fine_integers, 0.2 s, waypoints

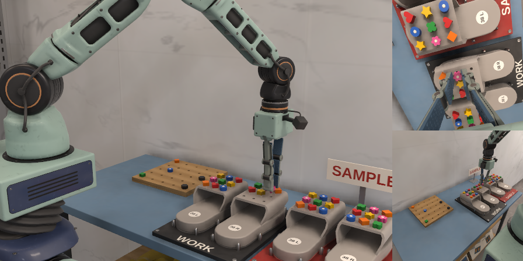R 453 -349 129, -1 0 -100, -100 -1 1, 20. Base. Camera -497 -849 536, 76 60 -25, 61 -79 -1
45311,-34859,12920,22203,-22084,-100,1957,0,0,0

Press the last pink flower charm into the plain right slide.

45375,-34812,11781,22204,-22084,-95,974,12,-4,0
